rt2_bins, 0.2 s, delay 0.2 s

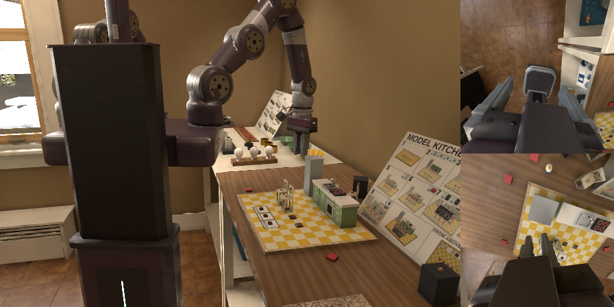R 259 -468 178, 1 1 -100, -74 -68 -1, 20. L 452 99 163, 0 0 -100, 0 -100 0, 94. Base. Camera -847 -325 493, 96 9 -28, 8 -100 -2

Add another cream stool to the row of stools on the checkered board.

0 117 93 124 129 130 149 201 128 128 128 128 128 128 0 128 128 128
